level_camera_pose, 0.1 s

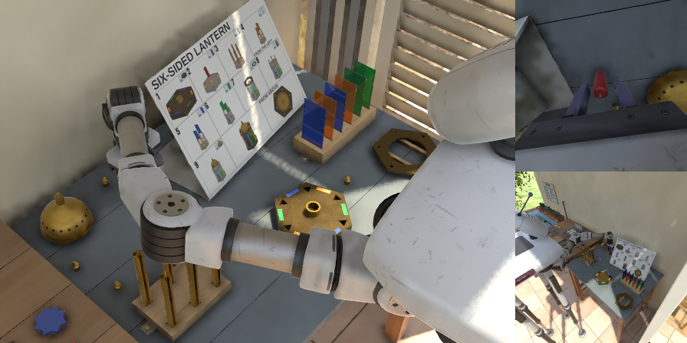R -245 1066 988, 0 100 0, -60 0 -80, 42. Base. Camera 1123, 1 72 69, 100 -1 0
R439766497500600500440500420042 B500500500

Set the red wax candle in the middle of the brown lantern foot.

R439766497500600501440500420002
